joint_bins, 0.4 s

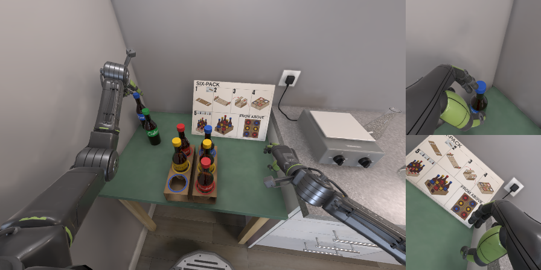R joints 21 59 -45 127 -1 -53 66, 487 -219 133, 47 6 -88, 87 11 47, 44, tips 15 17 124, 24 76 125, 6 76 125, -10 40 66, -22 39 60. L joints 59 20 -6 66 -2 -80 73, 714 393 269, 53 -22 -82, -36 -93 1, 43, tips 15 -18 124, 24 -76 125, 6 -76 125, -10 -41 66, -22 -39 59. Torso joints 455. Base. Head 6 45. Camera 104 8 626, 70 8 -71, 11 -99 0

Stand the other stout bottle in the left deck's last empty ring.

128 128 128 128 128 128 128 116 128 128 128 128 128 128 128 128 128 128 128 128 128 128 128 150 131 129 72 129 165 120 116 128 128 128 128 128 128 128 128 128 128 128 128 128 128 128 128 128 128 128 128 128
